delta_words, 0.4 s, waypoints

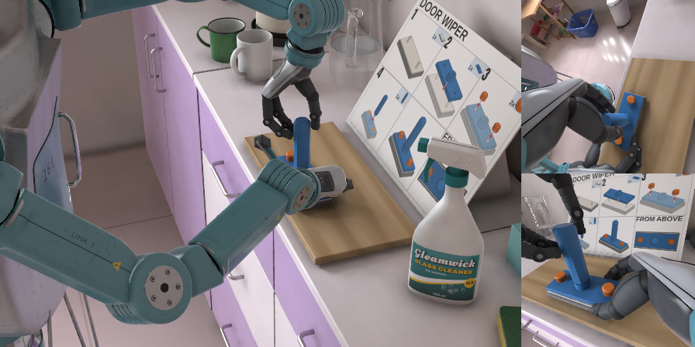R 72 869 1249, -23 71 67, 95 0 32, 53, tips 16 15 124, 21 81 126, 4 86 126. L 56 769 1300, 35 93 -9, 90 -36 -24, 29, tips 16 -22 124, 21 -65 125, 4 -69 125. Base. Camera 1710, -1 55 83, 100 2 0

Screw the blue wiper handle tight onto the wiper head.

R down 1 tipaway 0 close 14t497518497i500488499m500493499 L left 1 down 1 near 3 ccw 46 open 12t500503500i500489499m500494500
